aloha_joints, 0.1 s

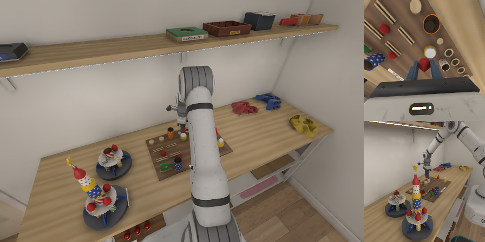R joints 18 46 90 0 44 -72, 629 -183 907, 0 0 -100, 81 -59 0, 30. Torso joints 547. Camera 0 114 1586, 68 -31 -66, -42 -91 0
[0.310, 0.796, 1.575, -0.006, 0.768, -1.249, 0.27, 0.547]

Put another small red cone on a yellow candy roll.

[0.223, 0.755, 1.636, -0.004, 0.757, -1.145, 0.22, 0.547]
